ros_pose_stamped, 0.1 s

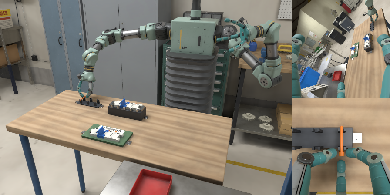R 508 -557 933, 37 -1 -93, -47 -86 -18, 20, tips 0 -18 146, 16 9 146, -15 8 146. L 377 219 1321, 49 -86 -12, -83 -42 -37, 142, tips 0 82 147, 71 -41 147, -71 -41 147. Base. Camera 1649 290 1571, -84 -33 -43, -36 93 -1
right_pose: {position: {x: 0.5076, y: -0.5566, z: 0.9332}, orientation: {x: -0.948, y: 0.259, z: -0.181, w: 0.046}}
right_gripper: {position: 0.0198}
right_thumb: {thumb_x: 0.0000, thumb_y: -0.0183, thumb_z: 0.1457}
right_index: {index_x: 0.0159, index_y: 0.0092, index_z: 0.1458}
right_middle: {middle_x: -0.0148, middle_y: 0.0084, middle_z: 0.1458}
left_pose: {position: {x: 0.3769, y: 0.2190, z: 1.3206}, orientation: {x: 0.565, y: -0.490, z: 0.627, w: 0.219}}
left_gripper: {position: 0.1421}
left_thumb: {thumb_x: 0.0000, thumb_y: 0.0820, thumb_z: 0.1466}
left_index: {index_x: 0.0711, index_y: -0.0410, index_z: 0.1465}
left_middle: {middle_x: -0.0711, middle_y: -0.0410, middle_z: 0.1465}
base: {forward: 0.0000, left: 0.0000, turn_left: 0.000}

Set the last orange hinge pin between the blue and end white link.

right_pose: {position: {x: 0.5071, y: -0.5568, z: 0.9323}, orientation: {x: -0.948, y: 0.259, z: -0.181, w: 0.046}}
right_gripper: {position: 0.0141}
right_thumb: {thumb_x: 0.0000, thumb_y: -0.0150, thumb_z: 0.1464}
right_index: {index_x: 0.0131, index_y: 0.0078, index_z: 0.1464}
right_middle: {middle_x: -0.0129, middle_y: 0.0075, middle_z: 0.1467}
left_pose: {position: {x: 0.3767, y: 0.2191, z: 1.3207}, orientation: {x: 0.565, y: -0.490, z: 0.627, w: 0.219}}
base: {forward: 0.0001, left: 0.0000, turn_left: 0.000}
